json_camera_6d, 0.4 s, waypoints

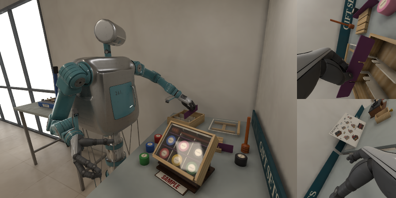R -141 180 485, 99 13 -6, -12 51 -85, 96, tips 15 -12 123, 21 106 124, 4 106 125. L 319 78 1123, 53 72 45, -62 -4 79, 0, tips 15 -41 124, 21 -53 125, 4 -52 125. Base. Camera 499, -5 -96 -26
{"right": {"position": [-0.141, 0.180, 0.485], "rotation": [0.083, -0.850, -0.521, -0.122, 0.510, -0.851], "gripper": 0.096, "thumb": [0.015, -0.012, 0.123], "index": [0.021, 0.106, 0.124], "middle": [0.004, 0.106, 0.125]}, "left": {"position": [0.319, 0.078, 1.123], "rotation": [-0.585, 0.688, -0.428, -0.617, -0.035, 0.786], "gripper": 0.000, "thumb": [0.015, -0.041, 0.124], "index": [0.021, -0.053, 0.125], "middle": [0.004, -0.052, 0.125]}, "base": [0.000, 0.000, 0.000]}

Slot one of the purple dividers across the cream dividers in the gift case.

{"right": {"position": [-0.141, 0.180, 0.485], "rotation": [0.082, -0.850, -0.521, -0.122, 0.510, -0.851], "gripper": 0.096, "thumb": [0.015, -0.012, 0.123], "index": [0.021, 0.106, 0.124], "middle": [0.004, 0.106, 0.125]}, "left": {"position": [0.320, 0.082, 1.124], "rotation": [-0.640, 0.671, -0.374, -0.579, -0.102, 0.809], "gripper": 0.001, "thumb": [0.017, -0.068, 0.111], "index": [0.019, -0.034, 0.116], "middle": [0.005, -0.042, 0.120]}, "base": [0.000, 0.000, 0.000]}
